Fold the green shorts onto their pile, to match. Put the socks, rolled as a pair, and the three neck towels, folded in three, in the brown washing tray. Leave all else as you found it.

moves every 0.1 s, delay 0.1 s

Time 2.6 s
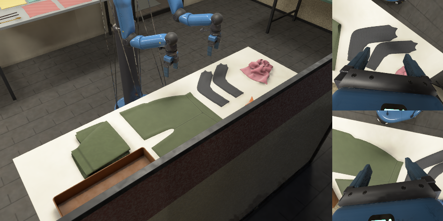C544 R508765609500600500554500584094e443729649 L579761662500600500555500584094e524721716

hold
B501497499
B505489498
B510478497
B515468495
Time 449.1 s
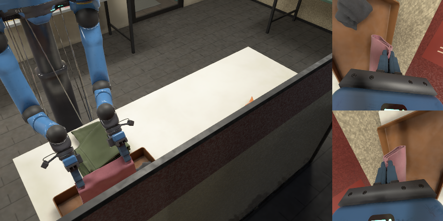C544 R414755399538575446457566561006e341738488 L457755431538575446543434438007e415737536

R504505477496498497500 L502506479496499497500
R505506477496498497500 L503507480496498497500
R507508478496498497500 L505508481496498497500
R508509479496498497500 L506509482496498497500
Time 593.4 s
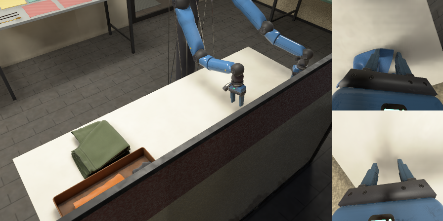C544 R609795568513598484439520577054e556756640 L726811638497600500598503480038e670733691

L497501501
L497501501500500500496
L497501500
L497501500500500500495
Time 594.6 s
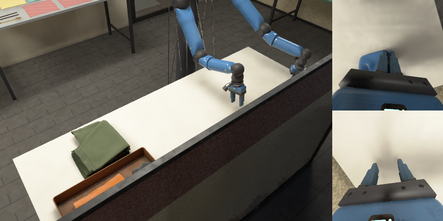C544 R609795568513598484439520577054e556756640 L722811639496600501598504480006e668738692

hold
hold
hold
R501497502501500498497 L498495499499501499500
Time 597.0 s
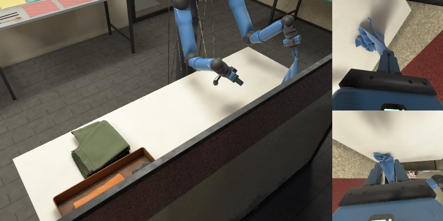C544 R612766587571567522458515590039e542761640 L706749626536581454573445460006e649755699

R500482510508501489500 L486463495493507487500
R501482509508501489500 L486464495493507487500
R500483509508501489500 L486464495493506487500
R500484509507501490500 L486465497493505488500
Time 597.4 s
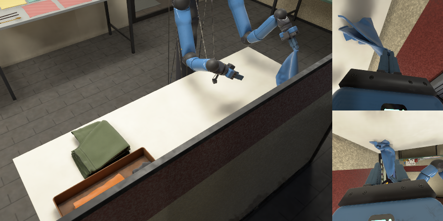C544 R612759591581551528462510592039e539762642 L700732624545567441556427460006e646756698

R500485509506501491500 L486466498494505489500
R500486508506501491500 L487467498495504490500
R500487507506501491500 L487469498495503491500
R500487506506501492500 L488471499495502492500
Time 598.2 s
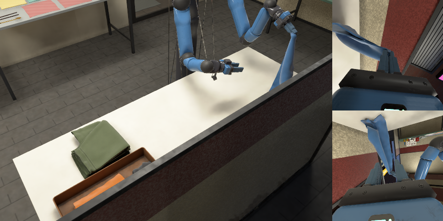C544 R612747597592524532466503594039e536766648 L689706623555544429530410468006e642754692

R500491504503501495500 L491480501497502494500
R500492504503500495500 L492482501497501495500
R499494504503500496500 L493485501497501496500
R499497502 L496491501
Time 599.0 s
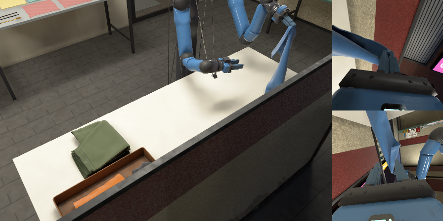C544 R611743599594514532467500595039e534767650 L684696623556535425521406472006e641752689

hold
R500497500 L499496500
R500491500e500491500 L500490500e500491499
R500483500e500482500 L500483500e499483500
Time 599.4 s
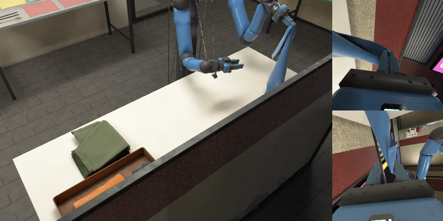C544 R611742599594514532468500595039e534767650 L684695623556535425521406472006e641752688

R500477501e500478500 L500477501e500478499
R499473501e501479498 L499473501e502475495
R499475501e501480498 L499475501e501477496
R500480500e500480500 L500480500e500480499
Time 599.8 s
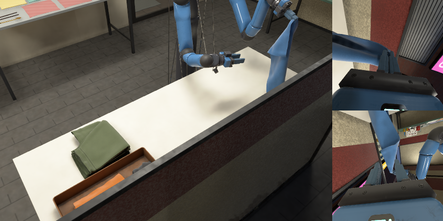C544 R611731599594514532467500595039e535758649 L684684623556535425521406472006e641742687

R500482500e500480501 L500482500e499481501
R500481500e500480501 L500481500e499480501
R500480500e500480500 L500479500e499480500
R500480501e500480500 L500479501e500480500
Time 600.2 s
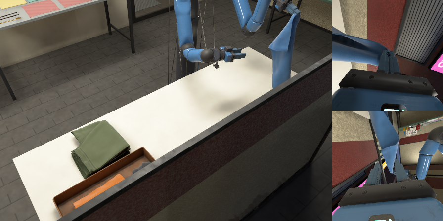C544 R611723599594514532467500595039e535750649 L684676623556535425521406472006e641733687

R500482501e500480501 L500482501e499482502
R500489500e499483502 L500489500e497487505
R500496500
hold
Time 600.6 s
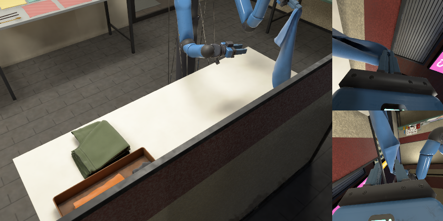C544 R612717599594514532467500595039e535741650 L684670623556535425521406472006e641726688

R500499500
L500498500
hold
hold
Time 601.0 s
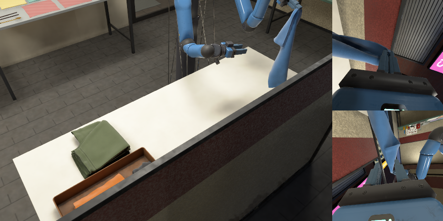C544 R612717599594514532467500595039e534741650 L684670623556535425521406472006e641726689

L499499501
B500496500
B500489501
B500482502
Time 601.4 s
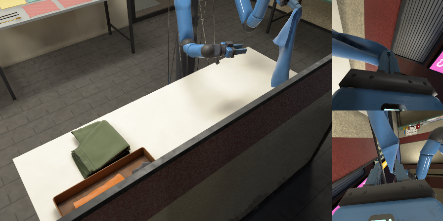C544 R611717599594514532467500595039e534741650 L684670623556535425521406472006e640726688

B500475503
B500467504
B500461504
B500456504
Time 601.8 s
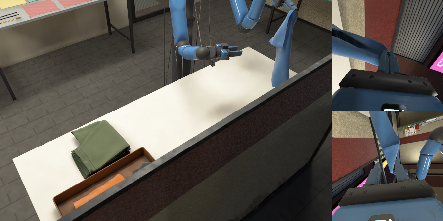C544 R602717593593514533466500594039e526741644 L674670617557535426521406473006e632726683

B500451505
B500447506
B499444507
B499442507
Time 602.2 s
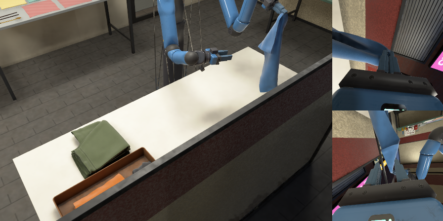C544 R586717581593514535465500594039e509741632 L658670607558535426522406473006e615726673

B500441506
B500440506
B500441507
B500443506
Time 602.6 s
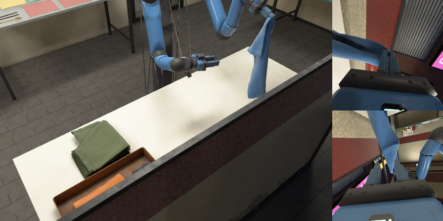C544 R566717568592514537463500593039e489741617 L637670595560535428522406473006e594726660

B500445506
B499448506
B500453505
B500459504
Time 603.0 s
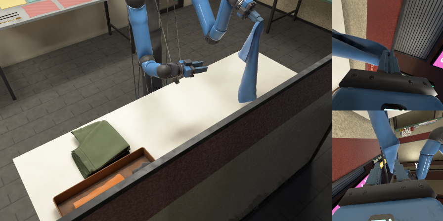C544 R549717555591514538461500592039e471741602 L620670583561535429523406474006e574726647

B500464504
B499470503
B500478502
B500485502
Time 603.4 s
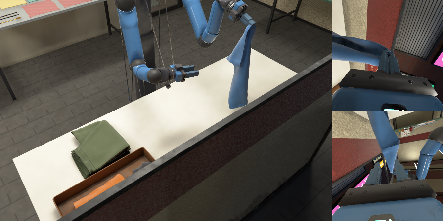C544 R538717546591514539460500592039e459741593 L609670576562535430523406474006e562726639

B500492501
hold
hold
hold
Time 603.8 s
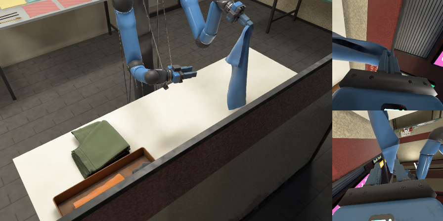C544 R536717545591514539460500592039e456741590 L607670575562535430523406474006e558726636

hold
hold
hold
hold
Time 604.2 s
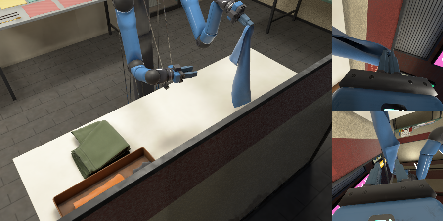C544 R537717545591514539460500592039e456741590 L607670575562535430523406474006e559726637

hold
hold
hold
hold
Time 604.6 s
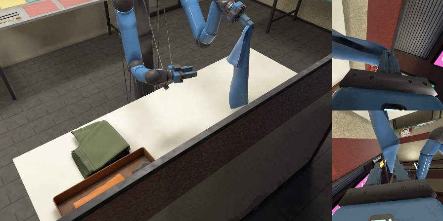C544 R537717545591514539460500592039e456741590 L607670575562535430523406474006e559726637

hold
hold
hold
hold
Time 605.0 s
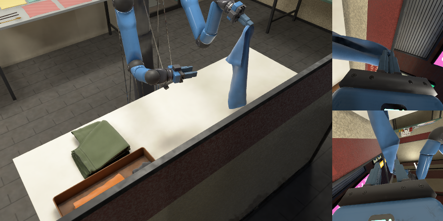C544 R536717545591514539460500592039e456741590 L607670575562535430523406474006e559726637

hold
hold
hold
hold
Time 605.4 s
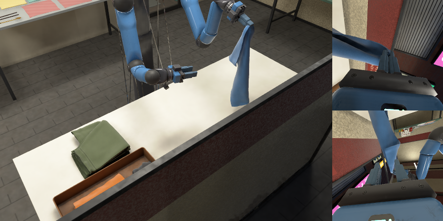C544 R537717545591514539460500592039e456741590 L607670575562535430523406474006e559726637

hold
hold
hold
hold
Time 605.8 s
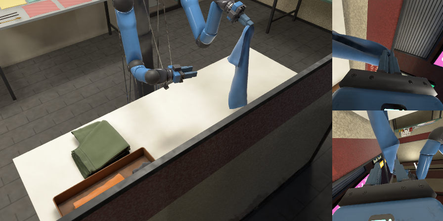C544 R536717545591514539460500592039e456741590 L607670575562535430523406474006e559726637

hold
hold
hold
hold
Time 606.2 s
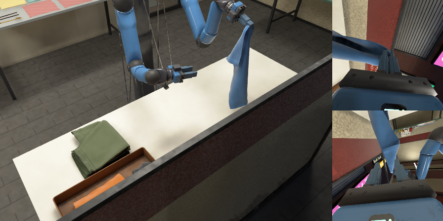C544 R536717545591514539460500592039e456741590 L607670575562535430523406474006e559726637

hold
hold
hold
hold
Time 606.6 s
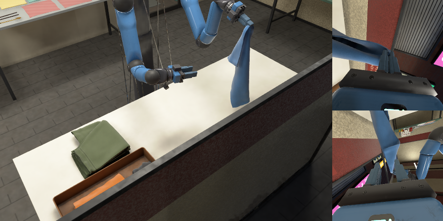C544 R536717545591514539460500592039e456741590 L607670575562535430523406474006e559726637

hold
hold
hold
hold
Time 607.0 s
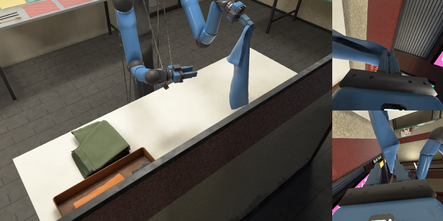C544 R536717545591514539460500592039e456741590 L607670575562535430523406474006e559726637

hold
hold
hold
hold
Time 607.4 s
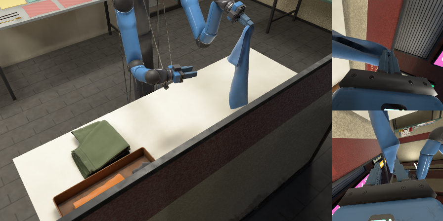C544 R536717545591514539460500592039e456741590 L607670575562535430523406474006e559726637

hold
hold
hold
hold
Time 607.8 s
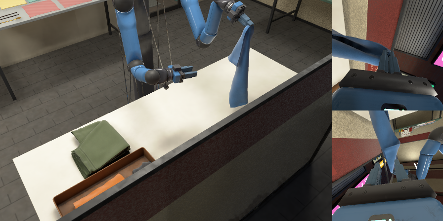C544 R536717545591514539460500592039e456741590 L607670575562535430523406474006e559726637

hold
hold
hold
hold
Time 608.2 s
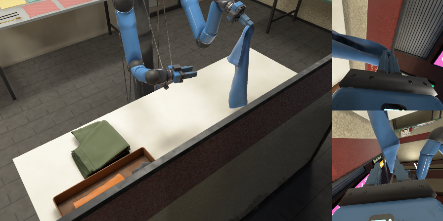C544 R536717545591514539460500592039e456741590 L607670575562535430523406474006e559726637

hold
hold
hold
hold
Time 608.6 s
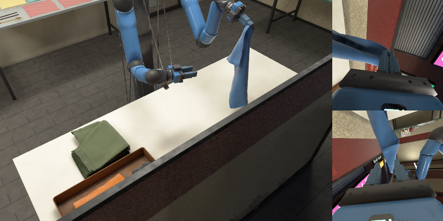C544 R536717545591514539460500592039e456741590 L607670575562535430523406474006e559726637

hold
hold
hold
hold
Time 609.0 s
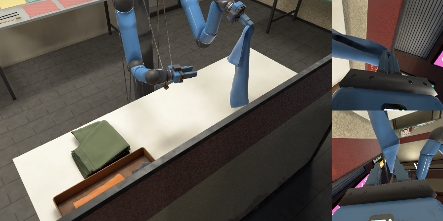C544 R536717545591514539460500592039e456741590 L607670575562535430523406474006e559726637

hold
hold
hold
hold
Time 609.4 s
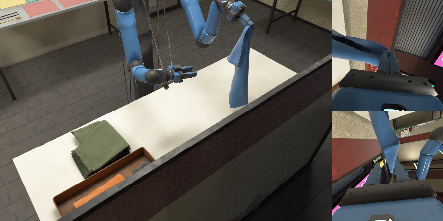C544 R536717545591514539460500592039e456741590 L607670575562535430523406474006e559726637

hold
hold
hold
hold
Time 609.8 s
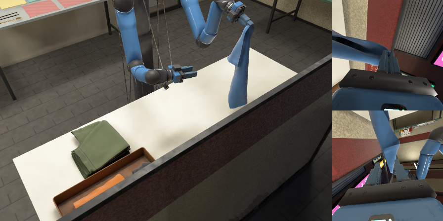C544 R536717545591514539460500592039e456741590 L607670575562535430523406474006e559726637

hold
hold
hold
hold
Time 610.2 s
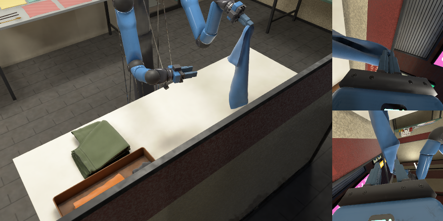C544 R536717545591514539460500592039e456741590 L607670575562535430523406474006e559726637

hold
hold
hold
hold
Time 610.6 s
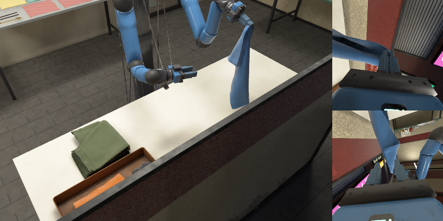C544 R536717545591514539460500592039e456741590 L607670575562535430523406474006e559726637

R499500503 L498499500500502500500
R498500505 L496499500500505500500
R498500506 L495499500499507500500
R498500507 L494499500499507500500
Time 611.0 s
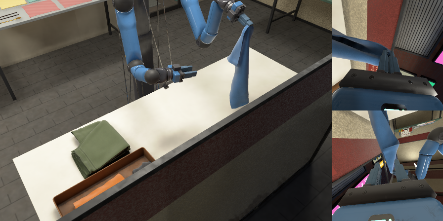C544 R536717546591514539460500592039e455741591 L606670574558535427522406473006e559726637

R498500508500499500500 L493499499500508500500
R497500507 L493500499500509500500
R497499508 L492499499500509499500
R497499509500500499500 L491499499499510500500
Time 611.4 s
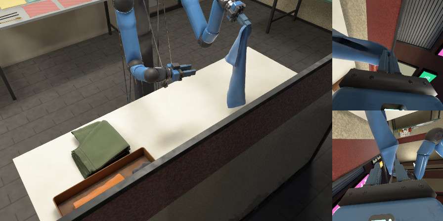C544 R535717550591514540460500591039e455742593 L603670574549534420518406471006e562726639

R497500509 L491499499499511500500
R496500510500499500500 L491499500500512500500
R496500510 L490499500500512500500
R496500510501499499497 L489499500499512500500
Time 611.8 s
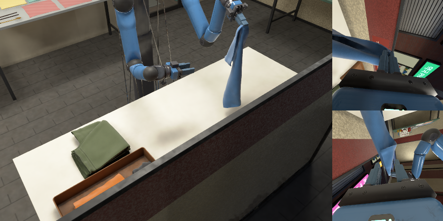C544 R533717554590513541459500591039e453743596 L599669574535534413513406469006e565726642

R496500511501499499497 L488500500499513500500
R496500511 L487499500500514500500
R496500511 L487499501500514500500
R496500511 L487499502499514500500
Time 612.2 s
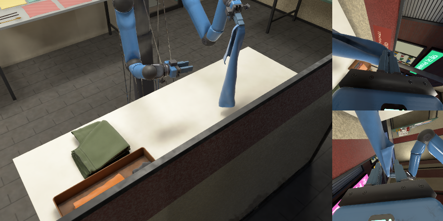C544 R532717558590512541458500591036e452745600 L593669573517533407506406467006e568726644

R497500511500499500500 L487499502499514500500
R497500511 L486499502500514500500
R496500511500499499500 L486499502500515500500
R496500511 L486500503499515500500
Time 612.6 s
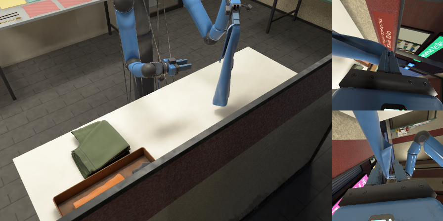C544 R530717563590512542458500591036e450746604 L588669574497533406499406467006e571726647

R496500510 L486500503499515500500
R496500511500499500500 L486499504499514500500
R496501511 L485499504499514500500
R496500510 L485499504500515500500
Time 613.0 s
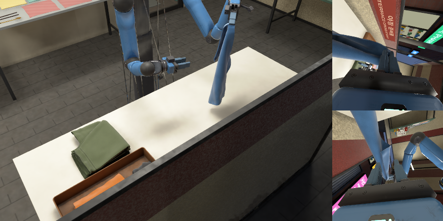C544 R529718568590512543457500590036e449747608 L581669576476531408492405470006e574725648

R496500509 L486499504500514500500
R497500509500499499500 L487500505499513501500
R497500509 L486500505499513501500
R497500509 L486500505500513500500
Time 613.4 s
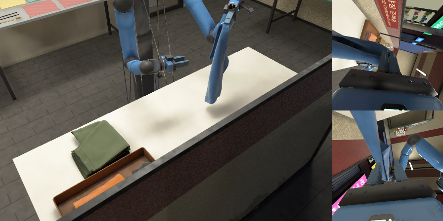C544 R527718572589511544456500590036e447747612 L575669578457531415487405472006e575724648

R497500508 L487499505500512500500
R497500507500499500500 L488499505499512500500
R497500507 L488500505499511500500
R498500507 L489500505500510500500
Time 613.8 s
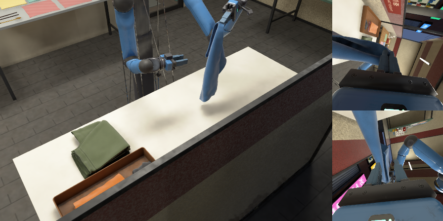C544 R526718575589511544455500589036e446748614 L570669580442530424482405476006e576723648

R498500507 L490500505500510501500
R498499506 L491499505500509501500
R498500505 L491499504500508500500
R498500505501499499500 L492500504499508500500
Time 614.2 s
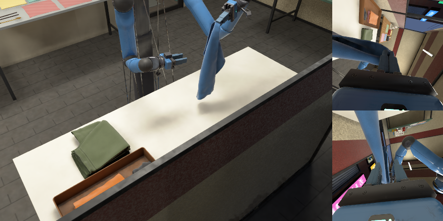C544 R525718578589511544455500589036e445748617 L565669582432530433479404479006e577722646

R498500504 L493500504499507500500
R498500503500500500500 L494500503500506500500
L496499502
hold
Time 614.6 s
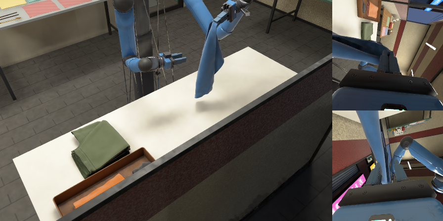C544 R525718580589510545455500589036e444748619 L563669583426529440477404482006e576721645

hold
L500500500
hold
hold
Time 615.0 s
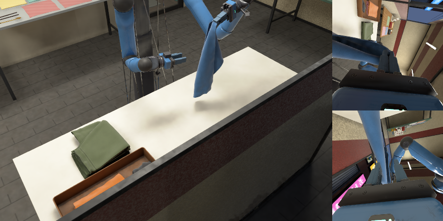C544 R524718580589510545455500589036e444748619 L563669583426529440477404482006e577721645

hold
hold
hold
hold
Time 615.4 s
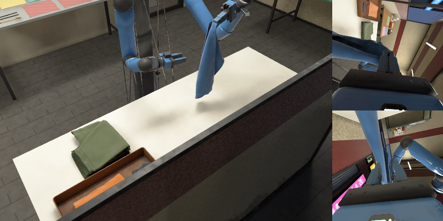C544 R525718579589510545455500589036e444748619 L563669583426529440477404482006e576721645

hold
hold
hold
hold
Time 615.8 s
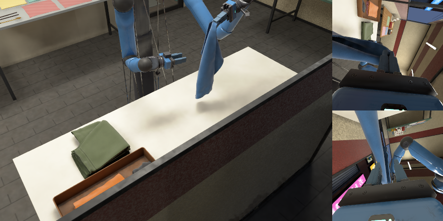C544 R525718579589510545455500589036e444748619 L563669583426529440477404482006e576721645

hold
hold
hold
hold
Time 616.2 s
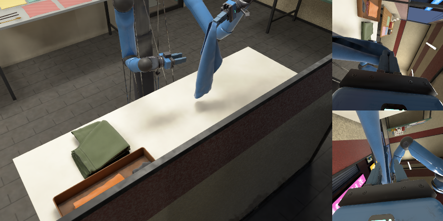C544 R525718579589510545455500589036e444748619 L563669583426529440477404482006e576721645

hold
hold
hold
hold
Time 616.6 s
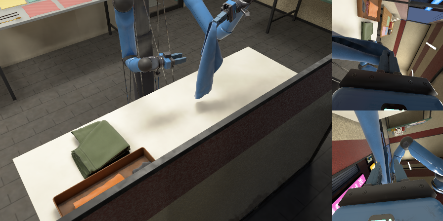C544 R525718579589510545455500589036e444748619 L563669583426529440477404482006e576721645

hold
hold
hold
hold
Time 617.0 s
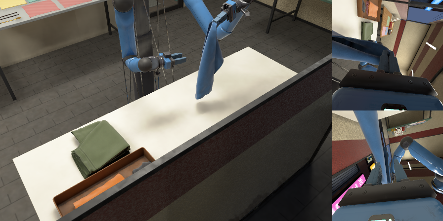C544 R525718579589510545455500589036e444748619 L563669583426529440477404482006e576721645

hold
hold
hold
hold
